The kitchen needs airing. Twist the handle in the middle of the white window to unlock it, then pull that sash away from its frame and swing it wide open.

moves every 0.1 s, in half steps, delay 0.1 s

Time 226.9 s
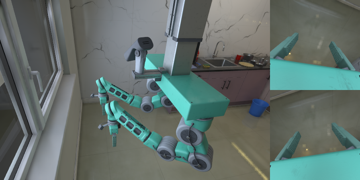C530 R449705516500600500475500597104e537675505 L478705441500600500475500597104e557672399

hold
R500498500 L500498500
R500490500e500490500 L500490500e500490500
R500480500e500480500 L500480500e500480500
R500470500e500468500 L500470500e500468500
R500462500e500460500 L500462500e500460500
R500452500e500452500 L500452500e500452500
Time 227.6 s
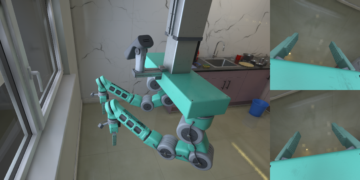C530 R449699516500600500475500597104e537670505 L478699441500600500475500597104e557666399

R500442500e498446499 L500442500e499446502
R500440500e498444499 L500440500e499444502
R500444500e500446500 L500444500e500446500
R500448500e500448500 L500448500e500448500
R500450500e500450500 L500450500e500450500
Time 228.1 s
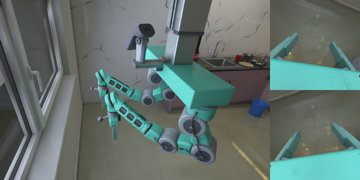C530 R449685516500600500475500597104e537656505 L478686441500600500475500597104e557653399

R500450500e500450500 L500450500e500450500
R500452500e500452500 L500452500e500452500
R500452500e500452500 L500452500e500452500
R500454500e500454500 L500454500e500454500
R500452500e500452500 L500452500e500452500
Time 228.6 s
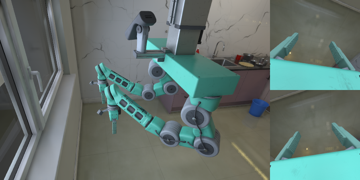C530 R449675516500600500475500597104e537644505 L478675441500600500475500597104e557641399

R500452500e500452500 L500452500e500452500
R500454500e500454500 L500454500e500454500
R500454500e500454500 L500454500e500454500
R500454500e500454500 L500454500e500454500
R500454500e500454500 L500454500e500454500
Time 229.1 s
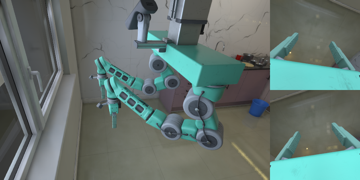C530 R449662516500600500475500597104e537633505 L478662441500600500475500597104e557629399

R500456500e500456500 L500456500e500456500
R500458500e500456500 L500458500e500456500
R500456500e500456500 L500456500e500456500
R500456500e500456500 L500456500e500456500
R500456500e500456500 L500456500e500456500
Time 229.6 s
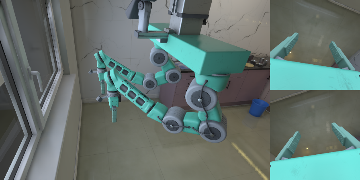C530 R449652516500600500475500597104e537622505 L478652441500600500475500597104e557619399

R500458500e500456500 L500458500e500456500
R500462500e500460500 L500462500e500460500
R500468500e500466500 L500470500e503466499
R500478500e503476499 L500480500e503474499
Re503486499 L500488500e503486499
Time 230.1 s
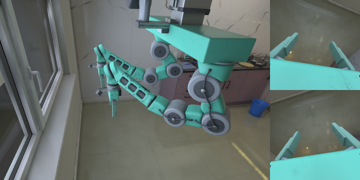C530 R449643516500600500475500597104e537613505 L478643441500600500475500597104e557609399

Le500498500
hold
hold
hold
hold
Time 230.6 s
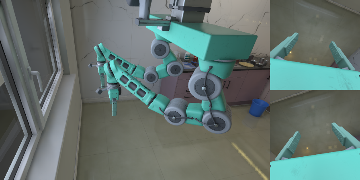C530 R449642516500600500475500597104e537613505 L478642441500600500475500597104e557609399

L500500500 B501503500
B502515500
B504531500
B506543500
B507546500
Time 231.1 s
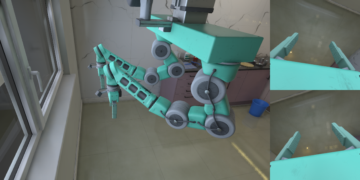C530 R451642505500600500475500597104e538613494 L479643429500600500475500597104e559609388

B506539500
B504526500
hold
hold
hold
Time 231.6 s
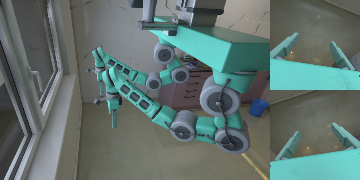C530 R452642493500600500475500597104e539613482 L481642418500600500475500597104e560609376

hold
hold
hold
R496500507512496504460 L500500500
R493500517526490507460
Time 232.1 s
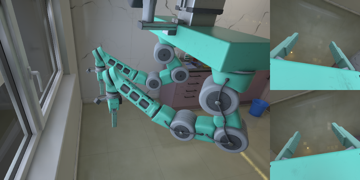C530 R451642495499600504473495596104e540613482 L480642418500600500475500597104e560609376

R488498527542484511460
R481494535553480515500
R476488537561478517465
R475482534563478518500
R472476530560476519500
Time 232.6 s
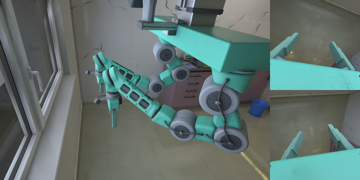C530 R447640502484589543463454581071e545620481 L481642418500600500475500597104e560609376

R470470527560476519500
R468466521559474521500
R466462516559474521500
R465458511559472521500
R461454504560472519500
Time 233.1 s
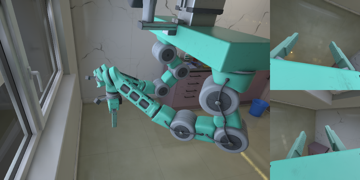C530 R438631507456550575461414534062e553626482 L481642418500600500475500597104e560609376

R461452497560470519500
R458450489559470518500
R456448481559468518500
R454448475559468518500
R452450467559466516500
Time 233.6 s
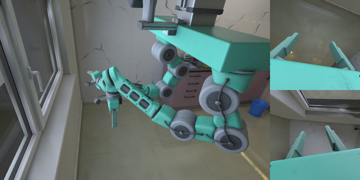C530 R429620504435508575471406485062e559629485 L481642418500600500475500597104e560609376

R450452457559464513500
R448456449558464511500
R447462442557462508500
R447470435559462505500
R445476429558462502500
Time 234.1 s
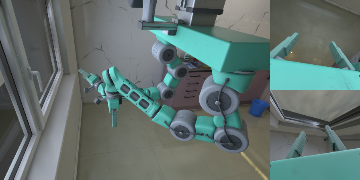C530 R415609489415469542493427432062e561632484 L481642418500600500475500597104e560609376

R442488426557462495500
R443496424558462490500
R442508426556464485500
R447516430553466481500
R459518450541476483500
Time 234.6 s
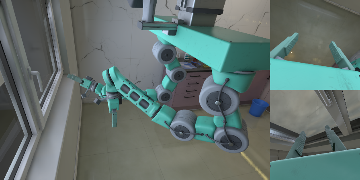C530 R403609473406467503511461409062e556637482 L481642418500600500475500597104e560609376

R474516472527486487500
R483514484516492491500
R485510485514494491500
R485510485514494491500
R488508484515492492500
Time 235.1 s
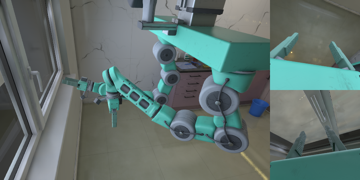C530 R398613467403478490515477404062e552642481 L481642418500600500475500597104e560609376

R488508484515492492500
R484514480519490490500
R475528475528488481500e471506498
R473534474533490477500e467504498
R477532483530492478500e473502499
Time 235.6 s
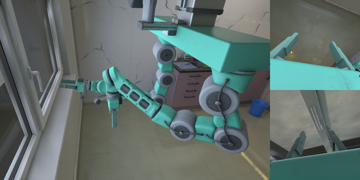C530 R393618462402491480521493402062e547645481 L481643418500600500475500597104e560610376

R487522491519496485500e482498499
R493512496509498491500e493498501
Re497500501
hold
hold
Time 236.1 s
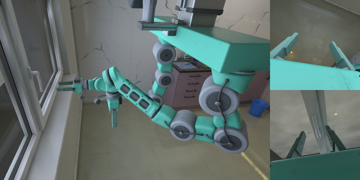C530 R391621461403500477523500403062e544645481 L481642418500600500475500597104e560609376

R482500495500500500479
R460500490
R438496485
R424496482
R417498480
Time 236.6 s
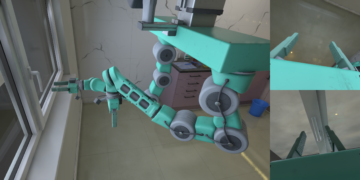C530 R381621458403500477523500403053e534644480 L481642418500600500475500597104e560609376

R416498482
R429500484
R441500487500500500460
R457502491
R470502493
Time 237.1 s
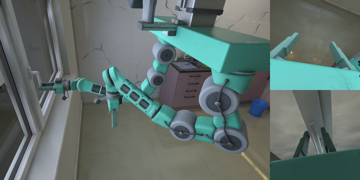C530 R364620454403500477523500403029e518639478 L480642418500600500475500597104e560609376

R484502496
hold
hold
R494500515511500501500
R491498534522500505500
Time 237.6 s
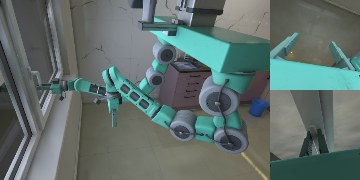C530 R362620454403500477523502403017e516639478 L481643417500600500475500597104e560609376

R485492553535500507500
R482486572543502509500
R479480573544504510500
R482476567542504511500
R482470563539504512500
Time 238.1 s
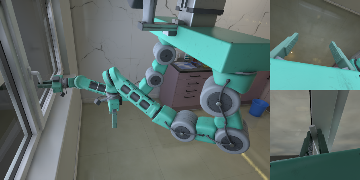C530 R361619461403501475524532408017e514638480 L481643417500600500474500597104e560609376

R483466561539504512500
R484462559539506512500
R485458558539506512500
R486454556539504512500
R485450553538504514500
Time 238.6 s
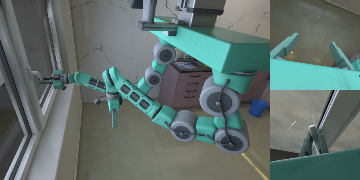C530 R359616467403502475521561424016e512637482 L481643417500600500475500597104e560609376

R486444551540504515500
R488442548540504515500
R488438543542504516500
R489434542542504516500
R489430537542504516500
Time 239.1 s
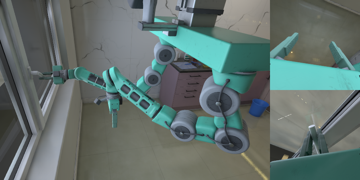C530 R358610473403503476515586450016e509636483 L481643417500600500475500597104e560609376

R491428534541504517500
R492426527541504517500
R494422524542502518500
R494420520542502518500
R494418515542502518500
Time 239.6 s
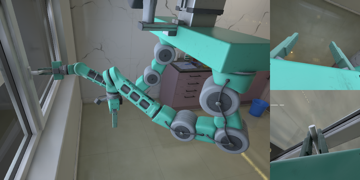C530 R358604475403504477509597477017e507634484 L481643418500600500475500597104e560609376

R495420509541500517500
R499424506536500517500
R506424506524500515500
R517434507511498513500
R531446510501496510500
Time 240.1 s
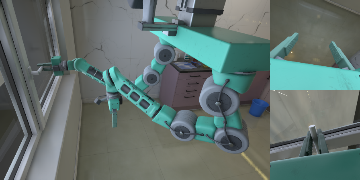C530 R359598476403504477503600501017e506634484 L481643418500600500475500597104e560609376

R543458514498494508500
R557470517498492508500
R568482521498490508500
R582486529499488506500
R593490534498486504500
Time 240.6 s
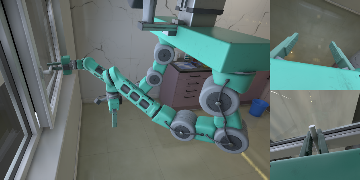C530 R374598481405501469501600500017e518639486 L481642418500600500475500597104e560609376

R599492540499484502500
R598492542499486502500
R594492544499486502500
R593492546499486502500
R592492549500486500500
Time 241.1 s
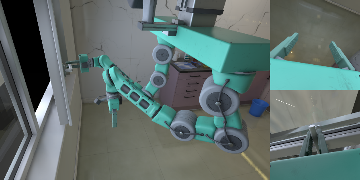C530 R402598492411500454500600500016e532643487 L481643418500600500475500597104e560609376

R592492552500486500500
R590492556500486500500
R588492556499486502500
R579492556499488502500
R570492551499490502500
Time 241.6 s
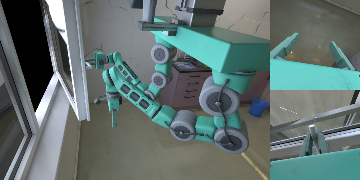C530 R423598504417500444500600500016e539644488 L481643418500600500475500597104e560609376

R556492544500492500500
R543492534500494500500
R523492521500496500500
R507496508
hold
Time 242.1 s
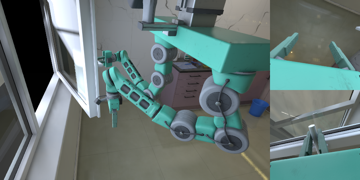C530 R433598512420501439501600500016e539643490 L481643418500600500475500597104e560609376

hold
hold
B499499500
B497498501
R498496504 B494496503
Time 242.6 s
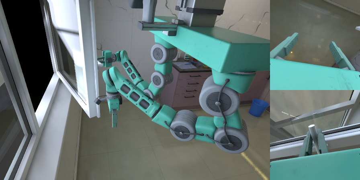C530 R432598511420501440500600500016e540643490 L481643418500600500474500597104e560609377

B490494505
B487492506
B484490508
B480487509
B477485511
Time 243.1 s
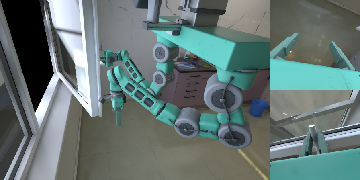C530 R436598514422500438500600500016e544643496 L487642422500600500472500596104e567609383

B474484512
B471482514
B468480515
R497500505 B465478517
B463476518
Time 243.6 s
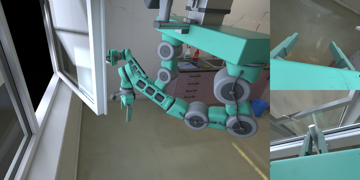C530 R446598522426500433500600500016e553643509 L502643434500600500466500594104e583609397

B460475519
B458473520
B455471522
B453470523
R496500507 B450468524
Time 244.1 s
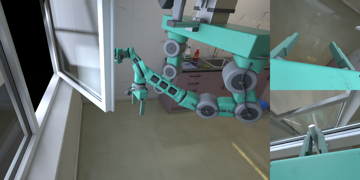C530 R456598532431500428500600500016e565643528 L518643448500600500460500591104e603609420

B448467525
B446465526
B445464527
B443463527
B442463528
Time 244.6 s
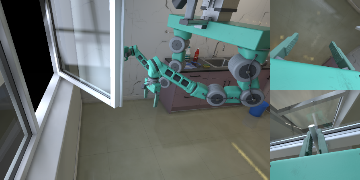C530 R469598547438500421500600500016e578643554 L539643469500600500451500587104e626609449

B439461529
B438460530
B437459530
B438459530
B437459531
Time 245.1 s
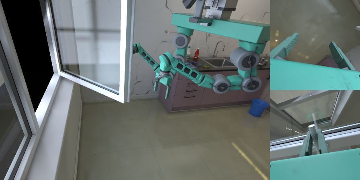C530 R483598568449500414500600500016e589643585 L562643499500600500441500580104e648609486

B435458532
B435458531
B435458531
B435457532
B436458532
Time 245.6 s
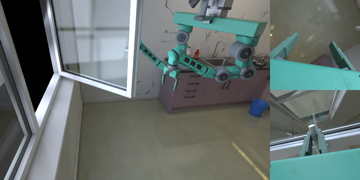C530 R493598587458500409500600500016e597643618 L579643527500600500432500574104e668609527

B436459531
B437459530
B437458530
B437459530
B439461530
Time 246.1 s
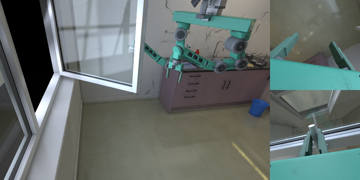C530 R502598610470500405500600500016e601643652 L594643562500600500424500565104e681609569

B440461530
B441462528
R486500506500502500500 B442463527
B444464527
B446465526
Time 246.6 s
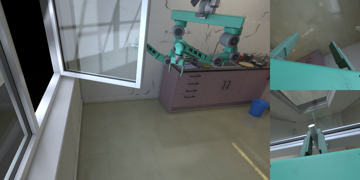C530 R507598629480500402500600500016e601643682 L603643590500600500418500557104e690609609

B447466526
B450467524
B453469523
B454471522
B456473521
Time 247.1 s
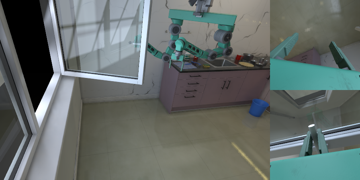C530 R510598648489500401500600500016e599643709 L610643619500600500413500549104e694609644

B459474519
B462476518
B465477517
B468479516
B470481515
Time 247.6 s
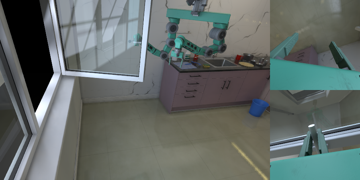C530 R511598661496500400500600500016e595643728 L612643638500600500410500543104e694609670

B473484513
B476486511
B480487509
B483489508
B487491507
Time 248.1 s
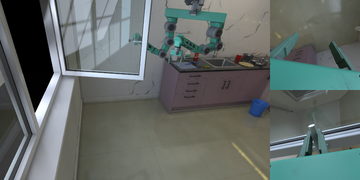C530 R511598669499500400500600500016e593643740 L613643649500600500408500540104e694609685

B490494505
B493496503
B496498502
hold
hold
